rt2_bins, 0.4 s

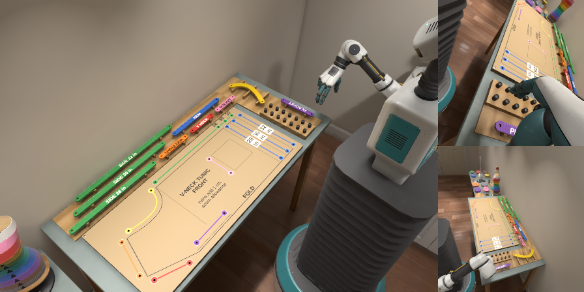R 405 -260 139, -1 1 -100, 5 100 1, 96, tips 15 -12 123, 24 105 124, 6 106 125, -10 40 66, -21 39 60. Base. Camera -193 985 1248, 48 -46 -75, -69 -73 0

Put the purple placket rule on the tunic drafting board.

0 128 134 128 132 126 137 0 128 128 128 128 128 128 128 128 128 128 128 128 128 128 128 128 128 128
